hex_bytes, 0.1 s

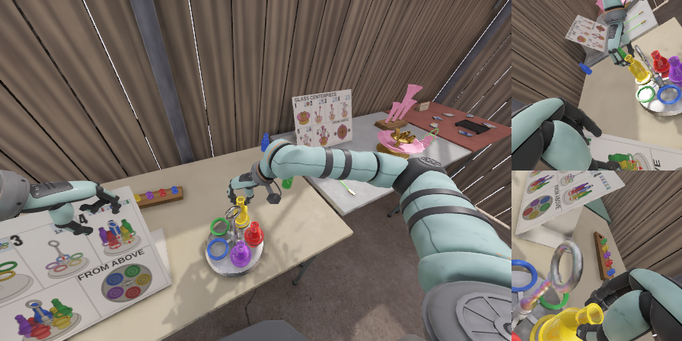R -26 413 309, -2 100 -2, -96 -1 27, 17, tips 13 24 105, 20 54 106, 6 53 106. L -279 301 174, 0 100 0, -47 0 -88, 22, tips 13 -15 104, 13 -63 105, 6 -36 63. Base. Head -18 35. Camera 573, 3 68 73, 100 -5 0

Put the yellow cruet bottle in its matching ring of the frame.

7FC7F7843800800800F8D800800800800800800800800800800800800800800800B8D800800800800800800800800800800800800800800
